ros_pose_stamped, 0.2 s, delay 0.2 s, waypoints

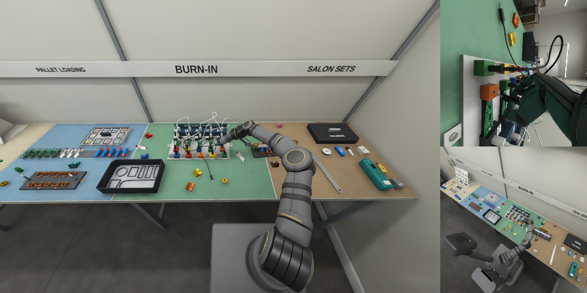R 621 156 62, 54 30 -78, -46 89 2, 1, tips 14 28 90, 16 47 92, 6 37 53. Base. Head 0 48. Camera 19 158 699, 67 0 -74, 0 -100 0
pose: {position: {x: 0.6214, y: 0.1555, z: 0.0623}, orientation: {x: -0.221, y: 0.918, z: 0.090, w: 0.316}}
gripper: {position: 0.0013}
thumb: {thumb_x: 0.0142, thumb_y: 0.0281, thumb_z: 0.0902}
index: {index_x: 0.0163, index_y: 0.0467, index_z: 0.0917}
middle: {middle_x: 0.0056, middle_y: 0.0374, middle_z: 0.0532}
base: {forward: 0.0000, left: 0.0000, turn_left: 0.000}
head: {pan: 0.000, tilt: 0.839}

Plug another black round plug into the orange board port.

pose: {position: {x: 0.6156, y: 0.1539, z: 0.0635}, orientation: {x: -0.212, y: 0.892, z: 0.116, w: 0.381}}
gripper: {position: 0.0000}
thumb: {thumb_x: 0.0168, thumb_y: 0.0431, thumb_z: 0.0813}
index: {index_x: 0.0187, index_y: 0.0335, index_z: 0.0837}
middle: {middle_x: 0.0056, middle_y: 0.0375, middle_z: 0.0532}
base: {forward: 0.0000, left: -0.0003, turn_left: 0.000}
